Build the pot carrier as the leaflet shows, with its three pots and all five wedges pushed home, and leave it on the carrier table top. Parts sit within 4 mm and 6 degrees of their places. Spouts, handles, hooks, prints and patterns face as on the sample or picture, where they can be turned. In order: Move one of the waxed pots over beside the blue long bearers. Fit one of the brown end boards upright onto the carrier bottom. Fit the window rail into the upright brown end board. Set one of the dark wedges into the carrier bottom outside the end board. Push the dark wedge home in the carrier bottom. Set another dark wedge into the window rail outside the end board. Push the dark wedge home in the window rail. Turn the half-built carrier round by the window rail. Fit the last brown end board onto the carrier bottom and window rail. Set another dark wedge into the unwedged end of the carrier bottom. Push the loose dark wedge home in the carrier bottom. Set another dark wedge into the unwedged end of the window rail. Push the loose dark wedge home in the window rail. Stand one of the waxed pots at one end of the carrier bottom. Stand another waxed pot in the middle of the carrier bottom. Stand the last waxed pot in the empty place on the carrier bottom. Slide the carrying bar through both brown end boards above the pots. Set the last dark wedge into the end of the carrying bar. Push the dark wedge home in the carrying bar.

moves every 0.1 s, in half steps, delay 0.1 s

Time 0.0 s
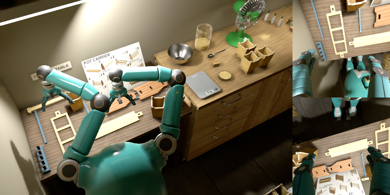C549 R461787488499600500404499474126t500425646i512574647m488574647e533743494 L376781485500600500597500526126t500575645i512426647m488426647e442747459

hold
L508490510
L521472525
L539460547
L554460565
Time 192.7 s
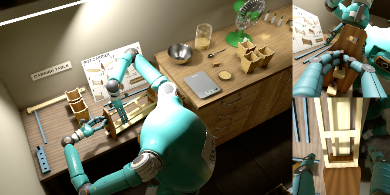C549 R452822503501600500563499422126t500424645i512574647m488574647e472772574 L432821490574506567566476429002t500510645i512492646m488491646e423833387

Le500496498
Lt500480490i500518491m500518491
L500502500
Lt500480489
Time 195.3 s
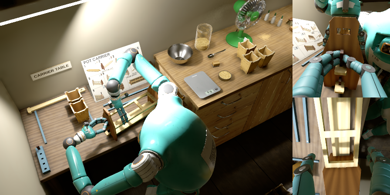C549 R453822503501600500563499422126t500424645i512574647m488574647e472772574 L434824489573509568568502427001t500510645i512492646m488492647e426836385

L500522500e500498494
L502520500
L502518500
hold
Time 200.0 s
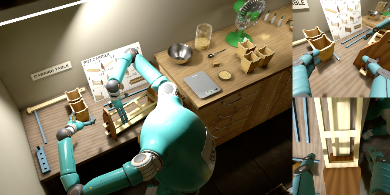C549 R452822503501600500563499422126t500424645i512574647m488574647e472772574 L404815492516553584598501481106t500562645i512439646m488439646e418804374

L483484542468458501500
L481482544470456497500
L481484546470456495500
L481488548470458495500
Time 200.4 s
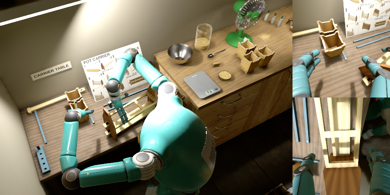C549 R452822503501600500563499422126t500424645i512574647m488574647e472772574 L399812501491570571599500512106t500562645i512439646m488439646e414788388

L481494546472462493500e500448600
L483504544476466491500e506462592
L483514540480470491500e510476582
L483524536486476492500
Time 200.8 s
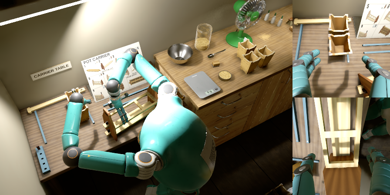C549 R452822503501600500563499422126t500424645i512574647m488574647e472772574 L395811511478584550592500540106t500562645i512439646m488439646e414777409

L485536530490484496500
L487538522494492498500
L490530514
L494522510
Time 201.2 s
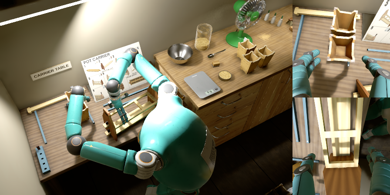C549 R452822503501600500563499422126t500424645i512574647m488574647e472771574 L391818517476589540586500552106t500562645i512439646m488439646e415777421

hold
hold
hold
L502506500502504502500
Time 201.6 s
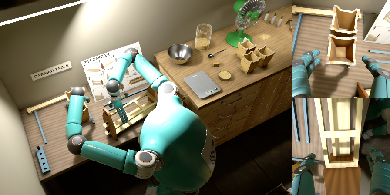C549 R452822503501600500563499422126t500424645i512574647m488574647e472771574 L391820519476588540586500552106t500562645i512439646m488439646e415779422

L502512502502508502500
L498522506
L494530512
L492534514
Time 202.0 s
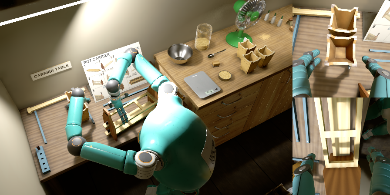C549 R452822503501600500563499422126t500424645i512574647m488574647e472771574 L391823519477588542587500548106t500562645i512439646m488439646e415781422

L492532514
L492530514
L494526512
L496518508
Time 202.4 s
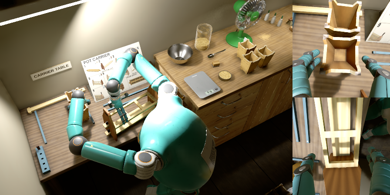C549 R452822503501600500563499422126t500424645i512574647m488574647e472771574 L389830522477588541587500548106t500562645i512439646m488439646e415785425

L496512506
L498506504
hold
hold
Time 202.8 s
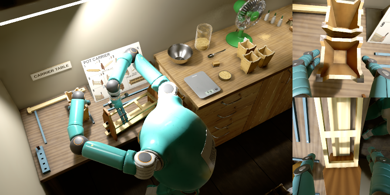C549 R452822503501600500563499422126t500424645i512574647m488574647e472771574 L388833524477588541588500548106t500562645i512439646m488439646e416787426

Lt500495500i500505500m500505500
Li500506500m500506500
Li500506500m500506500
Lt500498500i500506500m500506500
Lt500498500i500506500m500506500
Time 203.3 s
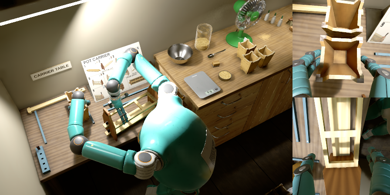C549 R452822503501600500563499422126t500424645i512574647m488574647e472771574 L388833524477588542587500548096t500557645i512444646m488445646e416787426

Lt500498500i500506500m500506500
Lt500497500i500501500m500506500
Lt500496500m500506500
Lt500496500m500501500
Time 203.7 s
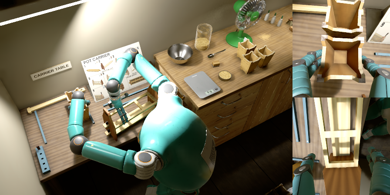C549 R452822503501600500563499422126t500424645i512574647m488574647e472771574 L388833524477588542587500549088t500555645i512449646m488451646e416787426

Lt500500501i500502501m500502501
Lt500494501i500507501m500507501
Lt500487500i500512500m500513500
Lt500482499i500514499m500515499
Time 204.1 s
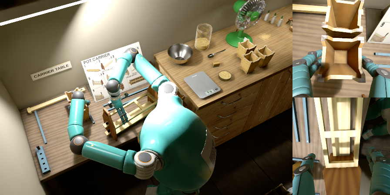C549 R452822503501600500563499422126t500424645i512574647m488574647e472771574 L388833524477588542587500549085t500553646i512450647m488452647e416787426

Lm500515499
Lt500482499i500515499m500516499
hold
Lt500482500
R500498504500498500500 L500498500
R497488524502492500500 L500484500
R495476550506482498500 L502466500e502476498
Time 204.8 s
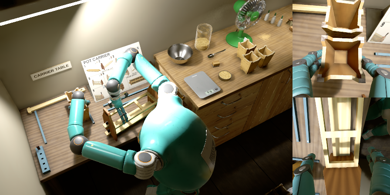C549 R452822504501600500564499423126t500424646i512574647m488574647e473771574 L388833524477588541587500548083t500552645i512451647m488452647e416787426

R498466580510474498500 L510448498502506502500
R503460604512468496500 L522440495504512504500
R511460616512466494500e579490548 L546448491510518510500
R519466620512466494500e587492546 L570464486514524514500
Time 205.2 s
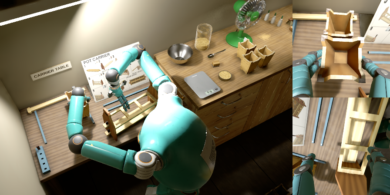C549 R453814523503600507578502437126t500424646i512574647m488574647e483771581 L392821523477586545590501543083t500552645i512451647m488452647e416781425

R531470619512466494500e597494544 L578470488516526518500
R539474619510466494500 L578466496514528518500
R551480617506468494500 L576462502510530518500
R561490615502472496500 L574458508506532516500e504474490
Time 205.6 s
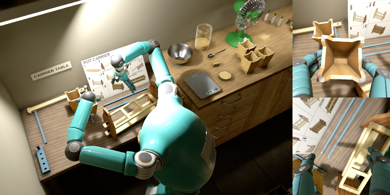C549 R460808549505599515591502459126t500424646i512574647m488574647e504769591 L409814521477577559596510525083t500552645i512451647m488452647e414779414

R573500608498476498500 L574452510500532512500e508466506
R582510598494480498500 L574452512496534510500
R586520584490484498500e655492472 L574452516494536508500
R584530572488488500500e641500460 L572456516490536504500
